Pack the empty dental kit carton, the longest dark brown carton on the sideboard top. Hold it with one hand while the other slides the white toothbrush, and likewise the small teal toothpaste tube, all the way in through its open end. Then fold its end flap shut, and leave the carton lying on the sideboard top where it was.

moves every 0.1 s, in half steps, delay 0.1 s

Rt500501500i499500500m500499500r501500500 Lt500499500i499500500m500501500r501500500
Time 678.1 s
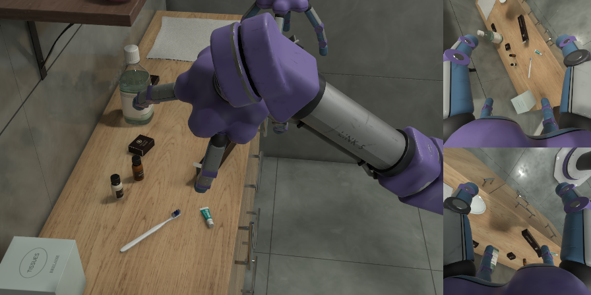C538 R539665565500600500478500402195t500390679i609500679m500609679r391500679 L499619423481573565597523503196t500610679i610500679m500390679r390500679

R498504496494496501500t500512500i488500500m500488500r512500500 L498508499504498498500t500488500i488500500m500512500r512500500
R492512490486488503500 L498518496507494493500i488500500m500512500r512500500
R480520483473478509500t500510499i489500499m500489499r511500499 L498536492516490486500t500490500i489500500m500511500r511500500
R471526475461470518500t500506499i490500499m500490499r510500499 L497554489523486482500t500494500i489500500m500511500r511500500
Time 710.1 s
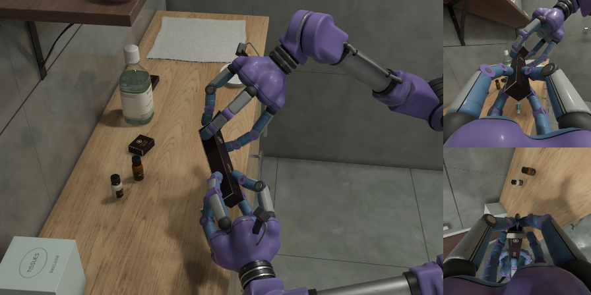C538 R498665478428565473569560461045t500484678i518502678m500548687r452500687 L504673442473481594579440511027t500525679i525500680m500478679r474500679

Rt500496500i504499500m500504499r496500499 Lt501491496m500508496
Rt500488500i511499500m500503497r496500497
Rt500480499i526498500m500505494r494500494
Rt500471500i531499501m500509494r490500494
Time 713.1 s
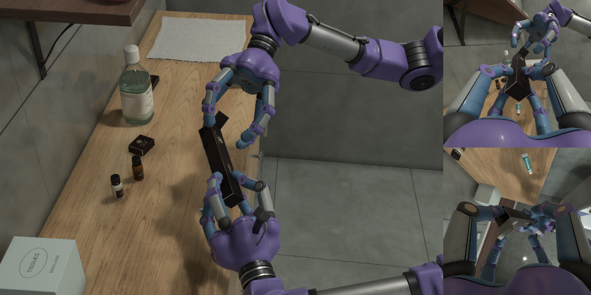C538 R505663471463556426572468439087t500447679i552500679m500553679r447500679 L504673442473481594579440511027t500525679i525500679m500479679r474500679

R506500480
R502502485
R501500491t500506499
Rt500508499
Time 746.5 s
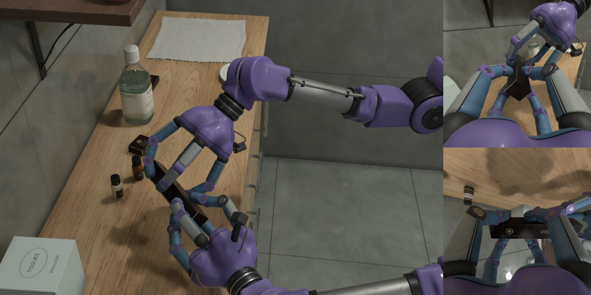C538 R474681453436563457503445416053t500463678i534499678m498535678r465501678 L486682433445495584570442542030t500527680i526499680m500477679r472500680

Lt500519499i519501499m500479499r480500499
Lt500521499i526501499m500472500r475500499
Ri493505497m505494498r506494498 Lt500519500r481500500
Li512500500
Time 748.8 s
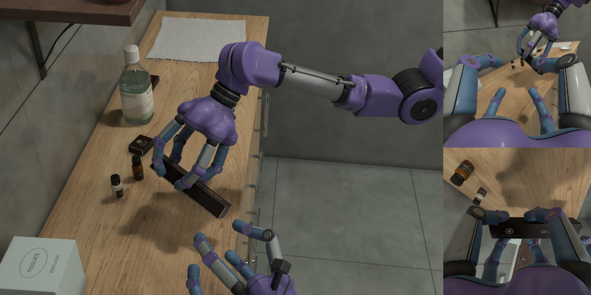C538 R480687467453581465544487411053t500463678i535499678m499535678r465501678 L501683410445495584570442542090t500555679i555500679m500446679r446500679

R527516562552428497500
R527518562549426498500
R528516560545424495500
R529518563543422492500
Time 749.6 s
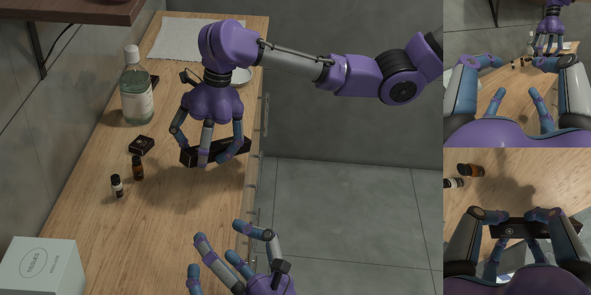C538 R493695495489599490599512505053t500463678i535499678m499535678r465501678 L501683410445495584570442542090t500555679i555500679m500446679r446500679

R524528560526438481500
R516536538517462487500
R507542516509484494500
R502542504
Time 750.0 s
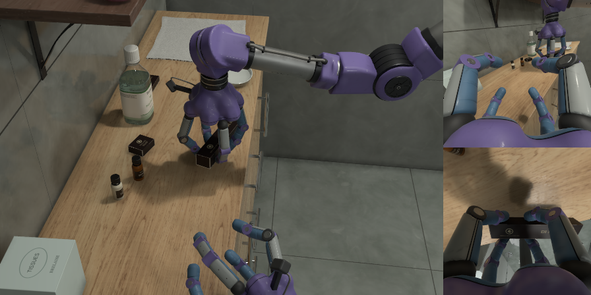C538 R497703504499600501593500536053t500463678i535499678m499535678r465501678 L501683410445495584570442542090t500555679i555500679m500446679r446500679

R499538502
R500532500500500500500
R500522500
R501512498
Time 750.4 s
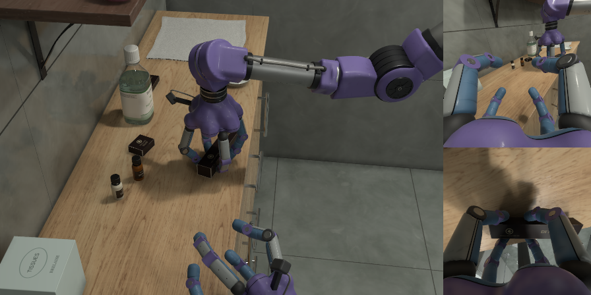C538 R497709504500600502593499536053t500463678i535499678m499535678r465501678 L501683410445495584570442542090t500555679i555500679m500446679r446500679

hold
R500500500
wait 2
R500500500
R500502500
R500506500
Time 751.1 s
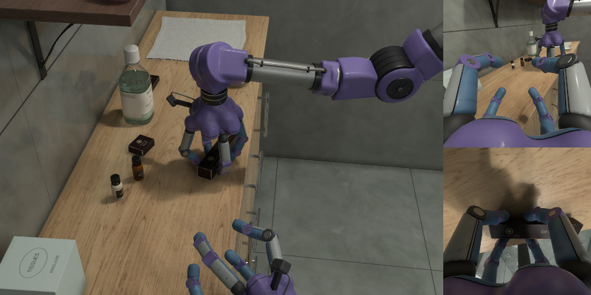C538 R497710504500600502593500536053t500463678i535499678m499535678r465501678 L501683410445495584570442542090t500555679i555500679m500446679r446500679

R500506500
R500506500
R500504500
R500504500
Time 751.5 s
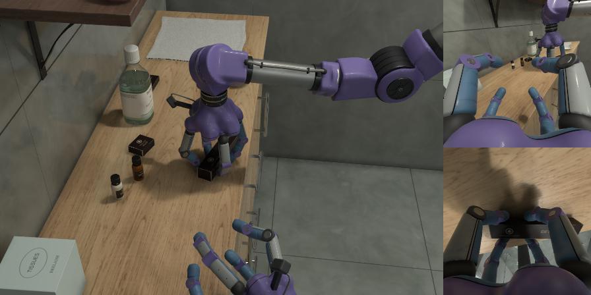C538 R497711504500600502593500536053t500463678i534499678m499535678r465501678 L501683410445495584570442542090t500555679i555500679m500446679r446500679

R500506500
R500500500
hold
hold
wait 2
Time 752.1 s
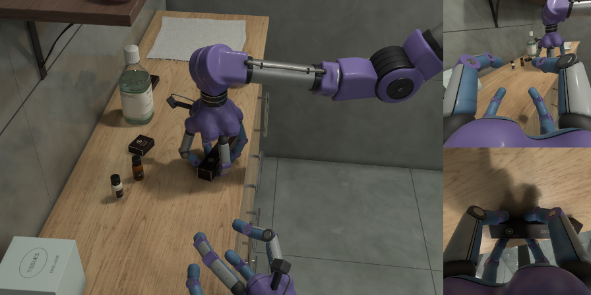C538 R497711504500600502593500536053t500463678i535499678m499536678r465501678 L501683410445495584570442542090t500555679i555500679m500446679r446500679

hold
Ri494504498m504494498r506496498
R501498498t500502499i497503499m503497499r503497499
R501496498t500499500i501500500m500501500r499500500
R500496500t500498500i502500500m500502500r498500500
R499494502t500496500i504501500m500504500r496499500
R499488502t500488500i514501500m501513500r487498500
R500478500t500487500i515502500m502513500r485498500
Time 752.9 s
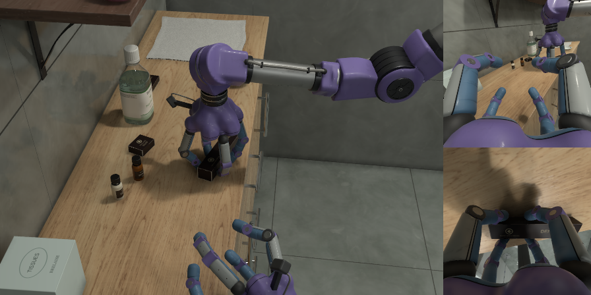C538 R497710504500600502593500536060t500459678i538499678m498539679r462501678 L501683410445495584570442542090t500555679i555500679m500446679r446500679

R503464499501500503500t500493500i510501500m502509500r490499500
R509452501501500506500r497500500
R522446502500500514500t500501501i500500501
R537446502499500521500
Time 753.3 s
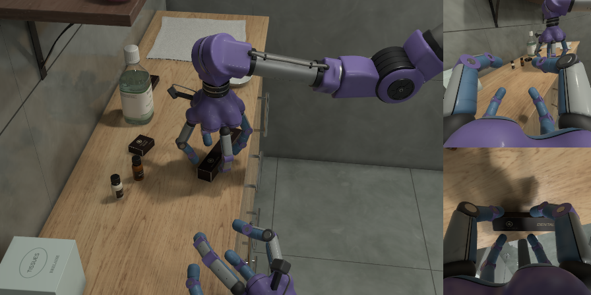C538 R498703504497600502593502536080t500450678i550500678m500550679r450500678 L501683410445495584570442542090t500555679i555500679m500446679r446500679

R550446503499500528500
R556444505499500532500
R557446503499500532500
R554450503497500531500
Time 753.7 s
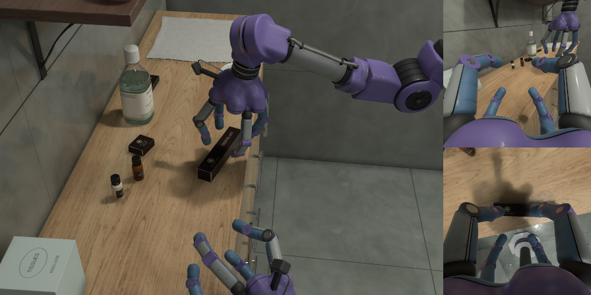C538 R508690505474597501590524536080t500450679i550500679m500550679r450500678 L501683410446495584570442542090t500555679i555500679m500446679r446500679

R546458503498500525500
R532470501498498518500
R516484501499500509500
R506494501500500504500
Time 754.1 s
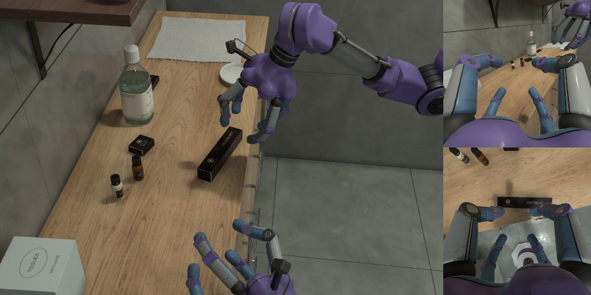C538 R516681505458591500585539536080t500450679i550500679m500550679r450500678 L501683410445495584570442542090t500555679i555500679m500446679r446500679

hold
hold
hold
hold
